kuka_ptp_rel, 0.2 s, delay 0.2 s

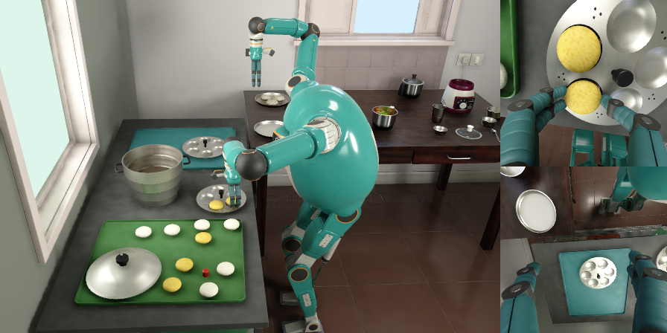R joints 75 134 -26 127 -42 99 122, 245 -365 331, 0 0 -100, 0 100 0, 126, tips 0 -75 146, 12 74 147, -12 74 147. L joints 95 68 -86 131 -97 75 4, 354 169 30, -1 0 -100, 16 -99 0, 47, tips 0 32 145, 12 -32 146, -12 -32 147. Torso joints 443. Base. Camera 375 1651 1046, -5 -86 -51, -100 5 2

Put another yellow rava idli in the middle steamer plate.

L: GRIP(50.8)
L: SET_thumb({thumb_x 0.0, thumb_y 3.4, thumb_z 0.2})
L: SET_index({index_x 0.0, index_y -4.0, index_z -0.2})
L: SET_middle({middle_x 0.0, middle_y -4.0, middle_z 0.0})
